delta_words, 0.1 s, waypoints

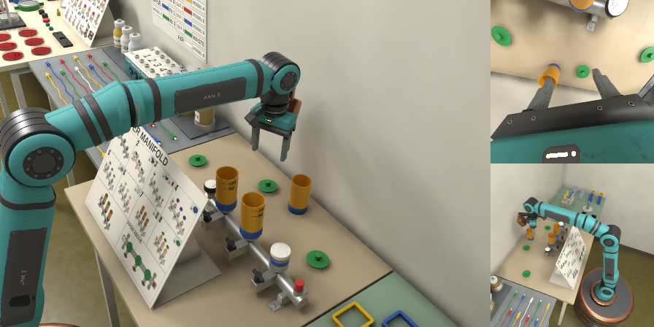R 102 704 985, 0 100 -1, -87 0 50, 74. Base. Camera 901, 3 61 80, 100 -5 0

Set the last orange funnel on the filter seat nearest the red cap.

R right 70 down 36 near 3 tipaway 1 ccw 39 B500500500
